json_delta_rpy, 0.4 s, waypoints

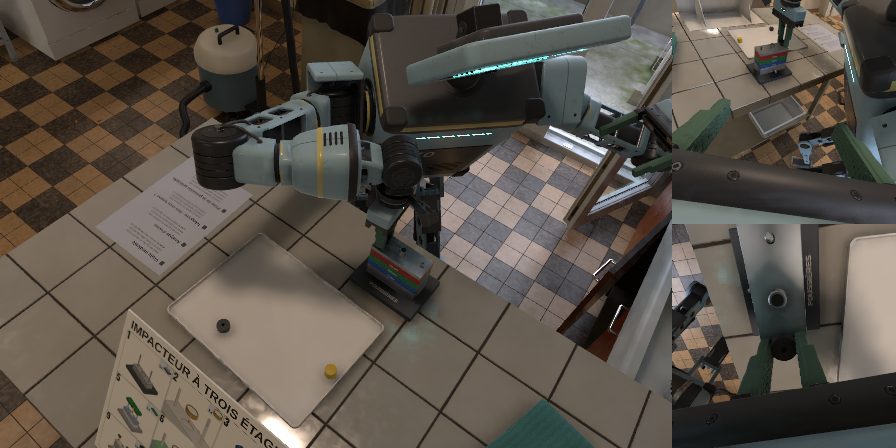R 357 -186 129, 1 1 -100, 74 -67 0, 25. L 316 284 286, 5 -89 -45, -100 -4 -3, 110. Base. Camera 949 -439 950, -60 15 -78, 16 98 6

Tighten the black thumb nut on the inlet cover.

{"right": {"position": {"x": -0.7, "y": -0.7, "z": 0.0}, "rotation": {"roll": 0.1, "pitch": 0.8, "yaw": -52.0}, "grip": 0.15}, "left": {"position": {"x": 0.0, "y": -0.5, "z": 0.3}}, "base": {"forward": 0.0, "left": 0.2, "turn_left": 0.0}}
